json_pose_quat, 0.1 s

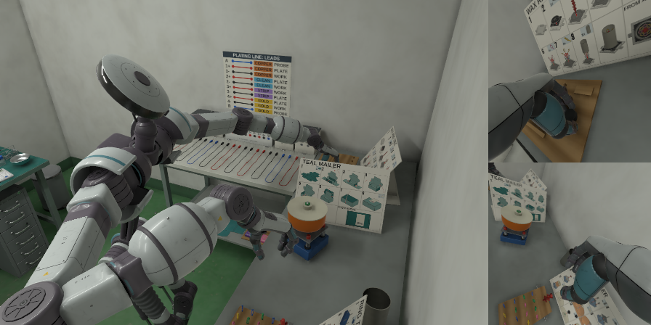R 546 -242 404, 0 0 -100, 87 50 0, 44, tips 21 26 153, 34 90 155, 9 91 155. L 730 858 37, 0 0 -100, -87 -50 0, 28, tips 21 -32 154, 34 -79 155, 9 -80 155. Base. Camera 648 -963 1127, -20 84 -51, 98 21 -3
{"right": {"position": [0.546, -0.242, 0.404], "rotation": [0.001, 0.501, 0.865, 0.001], "gripper": 0.044, "thumb": [0.021, 0.026, 0.153], "index": [0.034, 0.090, 0.155], "middle": [0.009, 0.091, 0.155]}, "left": {"position": [0.730, 0.858, 0.037], "rotation": [0.000, 0.866, -0.501, 0.000], "gripper": 0.028, "thumb": [0.021, -0.032, 0.154], "index": [0.034, -0.079, 0.155], "middle": [0.009, -0.080, 0.155]}, "base": [0.000, 0.000, 0.000]}

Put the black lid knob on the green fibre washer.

{"right": {"position": [0.546, -0.241, 0.404], "gripper": 0.045, "thumb": [0.021, 0.025, 0.153], "index": [0.034, 0.091, 0.155]}, "left": {"gripper": 0.011, "thumb": [0.022, -0.048, 0.150], "index": [0.033, -0.075, 0.153], "middle": [0.008, -0.073, 0.152]}}
